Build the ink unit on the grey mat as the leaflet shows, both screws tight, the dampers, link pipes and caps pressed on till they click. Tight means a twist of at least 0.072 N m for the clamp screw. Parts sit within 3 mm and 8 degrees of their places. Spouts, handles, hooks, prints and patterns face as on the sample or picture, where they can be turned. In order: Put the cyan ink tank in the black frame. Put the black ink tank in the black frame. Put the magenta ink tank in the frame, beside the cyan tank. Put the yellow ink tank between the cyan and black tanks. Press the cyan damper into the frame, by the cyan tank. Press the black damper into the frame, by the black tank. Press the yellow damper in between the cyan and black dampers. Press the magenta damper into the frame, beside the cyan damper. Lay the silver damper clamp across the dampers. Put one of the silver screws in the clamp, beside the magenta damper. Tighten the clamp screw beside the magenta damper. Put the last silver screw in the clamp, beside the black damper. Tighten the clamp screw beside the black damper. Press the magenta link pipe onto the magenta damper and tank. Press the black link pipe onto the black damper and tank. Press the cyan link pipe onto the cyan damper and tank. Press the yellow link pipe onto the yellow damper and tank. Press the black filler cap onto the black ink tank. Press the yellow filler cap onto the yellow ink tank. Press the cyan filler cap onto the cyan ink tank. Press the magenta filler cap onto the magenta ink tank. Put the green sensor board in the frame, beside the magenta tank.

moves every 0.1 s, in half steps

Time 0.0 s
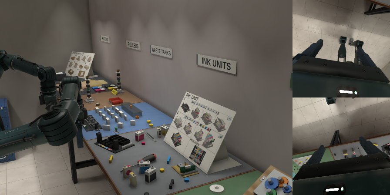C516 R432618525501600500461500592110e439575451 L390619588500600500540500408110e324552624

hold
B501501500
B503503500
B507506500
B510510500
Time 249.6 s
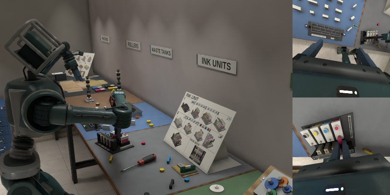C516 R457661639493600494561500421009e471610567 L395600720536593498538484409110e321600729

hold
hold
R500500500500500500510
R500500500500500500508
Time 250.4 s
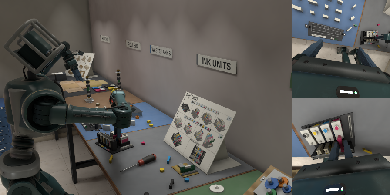C516 R457660639493600494561500421017e471610567 L395599720536593498538484409110e321600729

R505468490500498500500
R524472464500492500500
R543486434500486500500
R555500413502484498500
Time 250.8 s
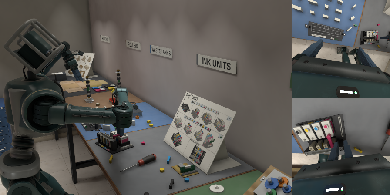C516 R463655629493600494566500425017e472607560 L395600720536593498538483409110e321600729

R558506408502484498507
R558510408502484498500
R558510408502482498500
R558510410500482498500
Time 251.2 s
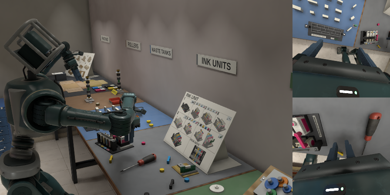C516 R475657609495600495575500434024e472607539 L395599720536593498538483409110e321600729

R560510410500482498500
R560512410502484498500
R558510408502484498500
R558510408502482498500
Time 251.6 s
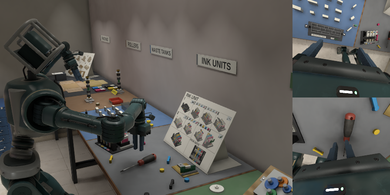C516 R488659589497600496583500444024e467606522 L395599720536593498538483409110e321600729

R558510410502482498500
R560510410502484498500
R560510408502484498500
R558510408502482498500
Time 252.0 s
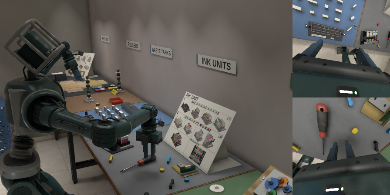C516 R501661570498600498589501454024e460605510 L395600720536593498538483409110e321600729

R558510410502482498500
R558510410502482498500
R558510410502482498500
R558510412500484498500
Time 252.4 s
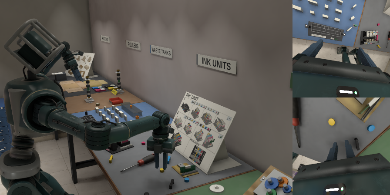C516 R513664550499600499594501466024e456604503 L395599720536593498538484409110e321600729

R553508419500484498500
R541506436502486498500e498494496
R529504455502490498500e500492498
R517502476
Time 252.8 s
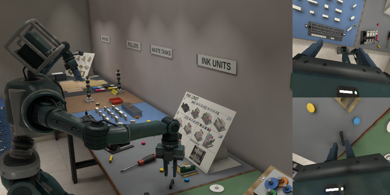C516 R521665538500600501597501474024e455603502 L395600720536593498538484409110e321600729

hold
R500500500
hold
R500502500
R500514502
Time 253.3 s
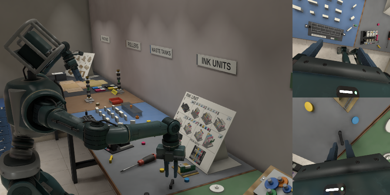C516 R521665538500600500597500475024e455603502 L395600720536593498538484409110e321600729

R502526504500502500500
R502536504
R500540502
R498534500
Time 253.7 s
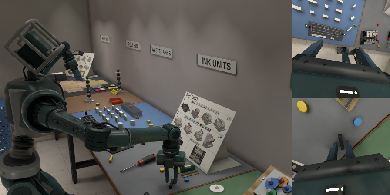C516 R521673538500600500596500474024e455606503 L395600720536593498538484409110e321600729

R500524500
R500514500
hold
hold
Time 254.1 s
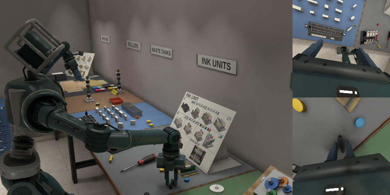C516 R521675538500600500597500474024e456607503 L395600720536593498538484409110e321600729

R500498500498500500476
hold
R500500500500500500500
R500500500
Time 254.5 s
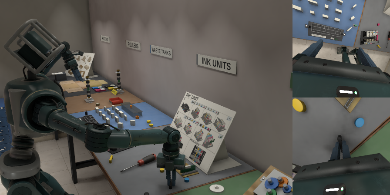C516 R521675538500600500596500474009e456607504 L395600720536593498538484409110e321600729

hold
hold
R500478502500502500500
R498454504500504500500
R490430517500508500500
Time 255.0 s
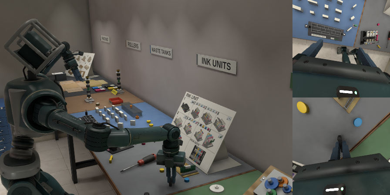C516 R521670539500600500596500472009e455605503 L395600720536593498538484409110e321600729

R478420534500512500500
R462428558500514500500
R448448575500514502500
R440470588500512502500
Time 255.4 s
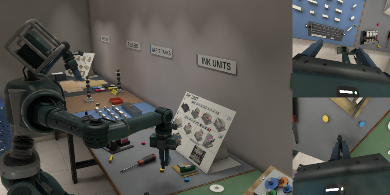C516 R513656550500600500593499463009e455602502 L395600720536593498538484409110e321600729

R438488594500512502500
R438498596502514500500
R436500596502514500500e521500528
R436500596502514500500
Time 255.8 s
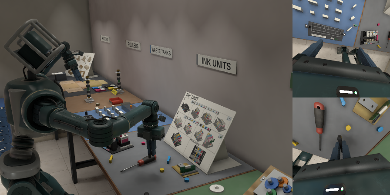C516 R500654570501600500589499455009e459602507 L395599720536593499538484409110e321600729

R438500596500514502500
R438502596500514502500
R438500596500514500500
R436500594500514500500
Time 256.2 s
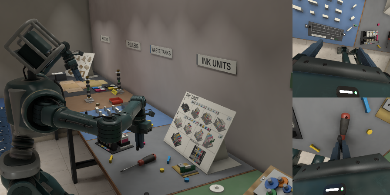C516 R487654590501600500584499446009e465604518 L395600720536593499538484409110e321600729

R436500594500514500500
R436500596502514500500e527500583
R438500596502514500500e523500587
R438500594500516500500
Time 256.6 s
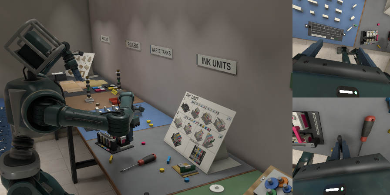C516 R473654611501600500578499438009e471605536 L395600720536593498538484409110e321600729

R438500594500516502500
R438500594500514500500
R438500596500514500500
R438500594502514500500
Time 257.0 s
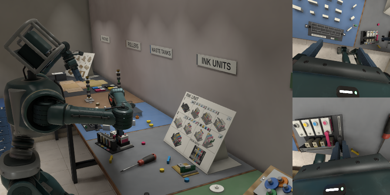C516 R460654631501600499571499429009e472606558 L395600720536593499538484409110e321600729

R438500594502514500500
R438504592500512500500
R443506587500512500500
R457512566502510500500
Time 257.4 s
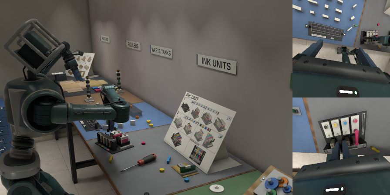C516 R447655651501600499564499423009e468607579 L395600720536593499538484409110e321600729

R471516543502506500500
R486512521
R495504508500502500500
hold
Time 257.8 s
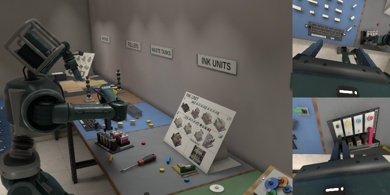C516 R443657657501600500561500421009e465608585 L395600720536593498538484409110e321600729

hold
R500502498
R500504498
R500508498
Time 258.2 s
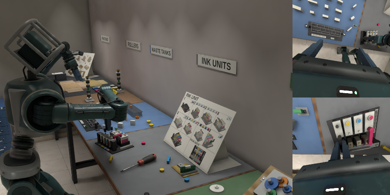C516 R443658657501600500561500421009e465608585 L395600720536593498538484409110e321600729

R500510500
R500512500
R500512500
hold
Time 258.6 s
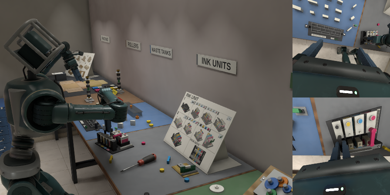C516 R443660657500600500561500421009e465609585 L395600720536593498538484409110e321600729

R500502500500500498500
hold
hold
R500514498
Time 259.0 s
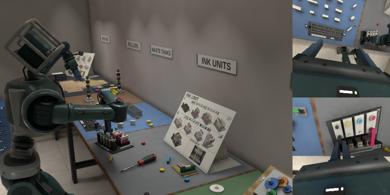C516 R443660657501600500561499421009e465609585 L395600720536593498538484409110e321600729

R500528498
R500536496
R500546496
R499546494
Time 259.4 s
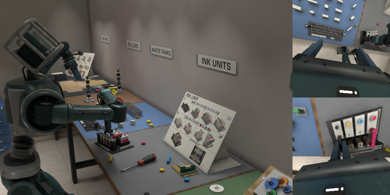C516 R443661657502600501561500421009e465610585 L395599719537593499538484409110e321600729

hold
hold
hold
R500524496
R500504498
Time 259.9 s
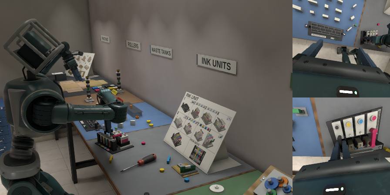C516 R443661657502600501561500421009e465610584 L395600720536593498538484409110e321600729

R500500498
hold
hold
hold
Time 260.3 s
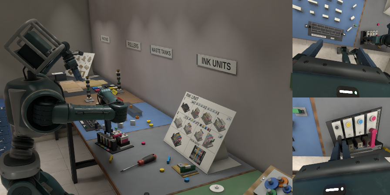C516 R443661657502600501561499421009e465610584 L395599720536593498538484409110e321600729

R498502500498500502510
R498502500498500502508
hold
hold
R502496500
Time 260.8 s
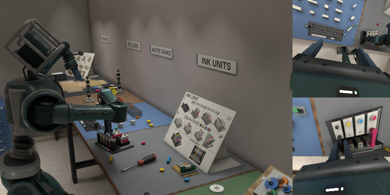C516 R443661657501600500561499421017e465610585 L395599720536593498538484409110e321600729

R502480498
R509466493500498500500
R533466473502492500500
R559476452502486500500
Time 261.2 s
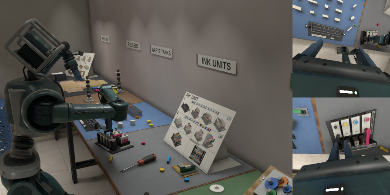C516 R446656654501600500563500422017e466607582 L395600720536593498538483409110e321600729

R577488438500482500500
R583496434500478500507
R583500432500478500500
R583500432500480500500
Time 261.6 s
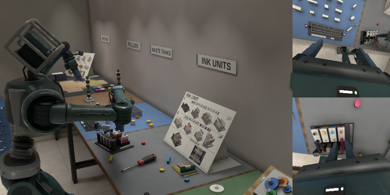C516 R463654640501600501574500433024e472605565 L395600720536593498538483409110e321600729

R584500432500480500500
R584500432498480500500
R586500431498478500500
R585500433500478500500
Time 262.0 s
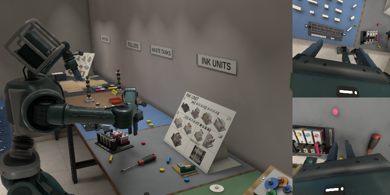C516 R481654626500600500583500445024e473604551 L395600720536593498538483409110e321600729

R584502432500480500500
R584502430500480500500
R583500432500478500500
R583500432500478498500
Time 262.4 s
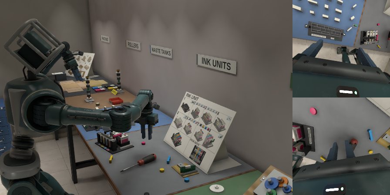C516 R499654611500600501591501458024e472603540 L395600720536593498538483409110e321600729

R583504432500478498500
R583510432500480500500
R577526440500480500500
R566540449498480498500
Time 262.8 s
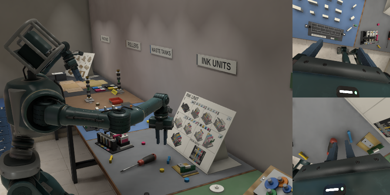C516 R516656597499600501596501472024e471603536 L395600720536593498538484409110e321600729

R540546466498484498500
R520542484500490498500
R505526494500494500500
R500510500
